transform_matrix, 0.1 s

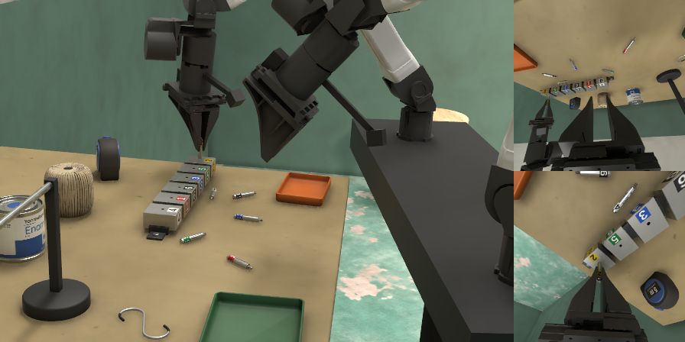R 471 -198 60, 9 -15 -98, 88 48 0, 7. L 359 97 143, 59 -22 -77, 36 93 0, 23. Camera 419 1121 461, -4 -95 -32, -100 2 4
right matrix: -0.476 0.875 0.087 0.471 0.862 0.484 -0.154 -0.198 -0.177 0.001 -0.984 0.060; gripper: 0.007
left matrix: -0.723 0.355 0.593 0.359 0.275 0.935 -0.224 0.097 -0.634 0.001 -0.773 0.143; gripper: 0.023

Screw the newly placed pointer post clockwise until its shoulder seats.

right matrix: -0.075 0.997 0.016 0.471 0.981 0.077 -0.178 -0.198 -0.179 0.002 -0.984 0.060; gripper: 0.000
left matrix: -0.724 0.355 0.592 0.359 0.276 0.935 -0.223 0.097 -0.633 0.002 -0.775 0.143
